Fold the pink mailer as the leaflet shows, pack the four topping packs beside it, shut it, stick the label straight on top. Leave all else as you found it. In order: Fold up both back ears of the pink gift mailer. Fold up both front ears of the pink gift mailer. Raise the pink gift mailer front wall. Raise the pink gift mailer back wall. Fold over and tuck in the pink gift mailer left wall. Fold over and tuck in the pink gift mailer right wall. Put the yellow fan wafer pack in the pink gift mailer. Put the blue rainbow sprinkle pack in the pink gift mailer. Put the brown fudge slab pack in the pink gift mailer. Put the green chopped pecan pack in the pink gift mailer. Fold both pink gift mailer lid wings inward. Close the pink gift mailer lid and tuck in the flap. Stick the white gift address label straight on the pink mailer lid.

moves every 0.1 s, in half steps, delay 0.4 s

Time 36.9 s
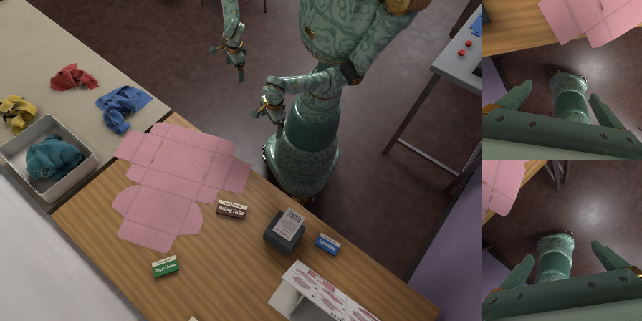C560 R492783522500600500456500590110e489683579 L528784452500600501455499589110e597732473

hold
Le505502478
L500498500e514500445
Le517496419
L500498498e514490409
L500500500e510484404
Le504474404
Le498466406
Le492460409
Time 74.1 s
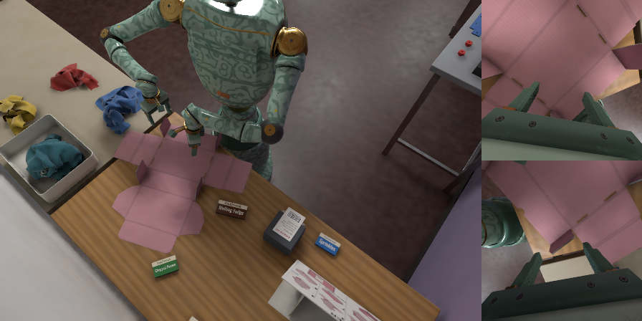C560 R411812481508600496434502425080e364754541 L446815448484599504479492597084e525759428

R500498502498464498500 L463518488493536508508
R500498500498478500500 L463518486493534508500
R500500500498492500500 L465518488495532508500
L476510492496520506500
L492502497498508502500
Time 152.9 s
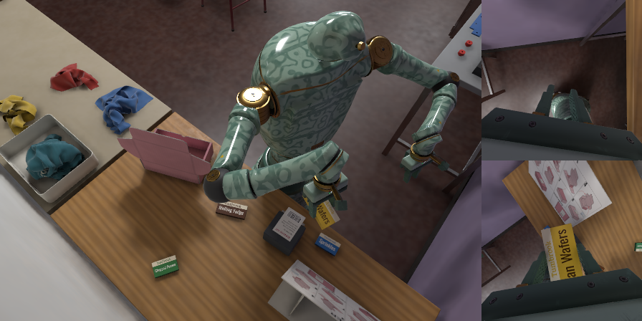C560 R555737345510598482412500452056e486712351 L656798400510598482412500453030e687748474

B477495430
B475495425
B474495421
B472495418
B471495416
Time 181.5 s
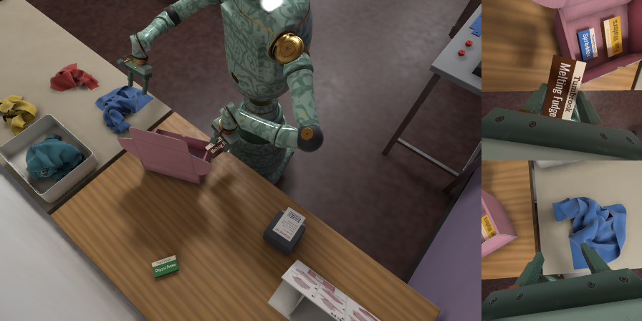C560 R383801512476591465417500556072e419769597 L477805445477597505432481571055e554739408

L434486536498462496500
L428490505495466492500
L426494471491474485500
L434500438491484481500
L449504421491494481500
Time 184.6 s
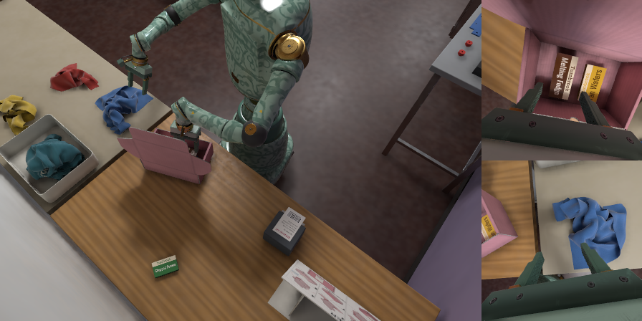C560 R383801512476591465417500556072e419769597 L444810443495599485404500529079e510748418

L600504442497518508500
L596508442495526510500
L594510444495532512500
L590510446495536514500
L584508445495536514500
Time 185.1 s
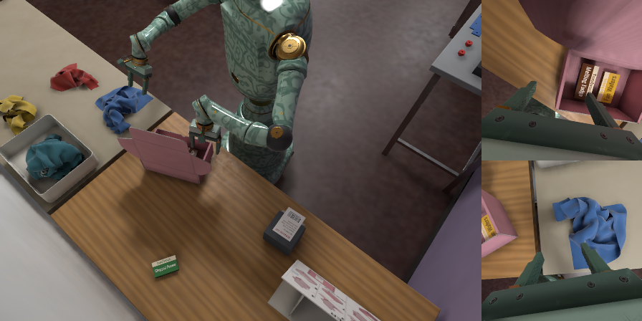C560 R383801512476591465417500556072e419769597 L466801434492598483405498531094e530740408

L582510443495538514500
L578510437495538512500
L573508425493534512500
L566508414493530510500
L552506403492524507500
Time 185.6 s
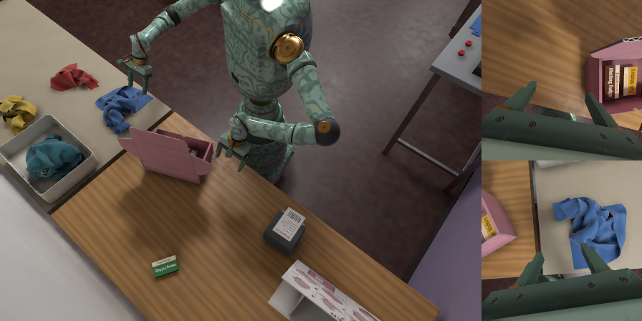C560 R383801512476591465417500556072e419769597 L489804419476596484419489558094e566733409

L539504394490518505500
L523502387490510501500
L513500385488504497500
L503498384488500495500
L497498384488498495500
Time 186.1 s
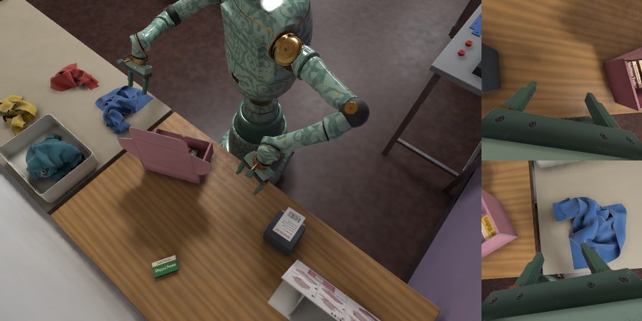C560 R383801512476591465417500556072e419769597 L505806397463592487438487578094e586719417

L496498381488496495500
L495498389488496497500
L496500432490498497500
L498500476
hold
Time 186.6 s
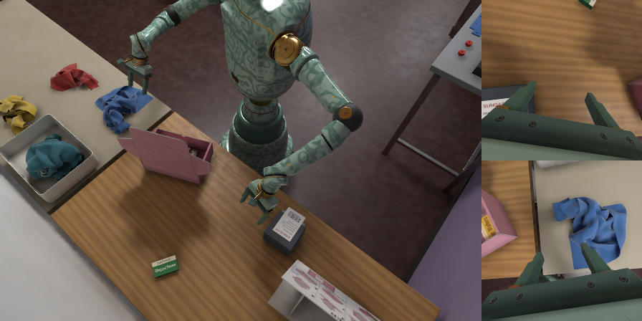C560 R383801512476591465417500556072e419769597 L508806367465591479440495580094e582722415

L500498502
hold
B503503495
B508509486
B514516476
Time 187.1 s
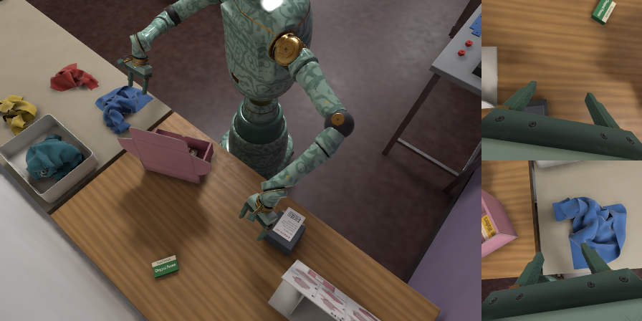C560 R383801512476591465417500556072e419769597 L507806355467591474439500579094e576727412

B519522468
B524527461
B527530456
B528532453
B528532453
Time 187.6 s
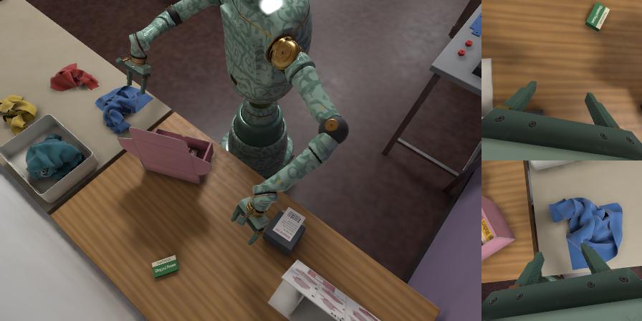C560 R381801513475591466420500560072e420769596 L497806350465590475443500582094e571727406

B528531455
B525528459
B521524465
B516518473
B510512483
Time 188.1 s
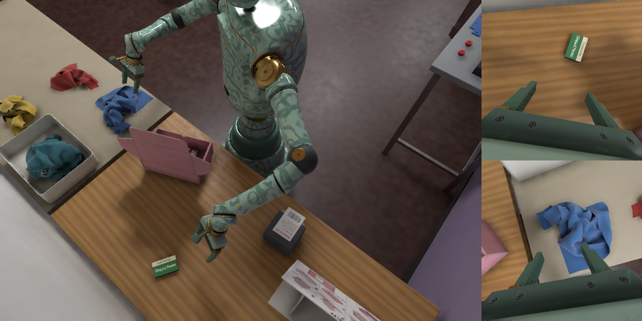C560 R373801515470591471431500572072e426769592 L462807336462591481456500590094e545727380

hold
hold
hold
hold
hold
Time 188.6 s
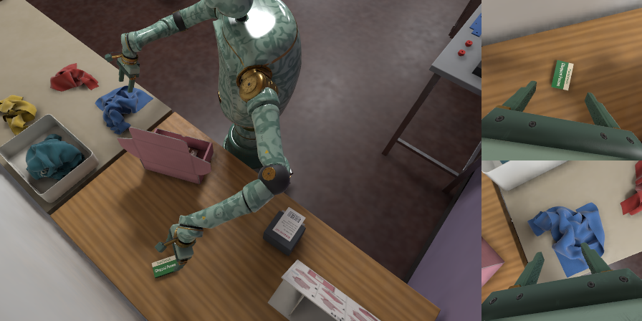C560 R369801517467591474438500579072e429769588 L440807330461591485466500594094e523727364

L476534492
L455566487
L445584486
L453580485500500500500
L469568490
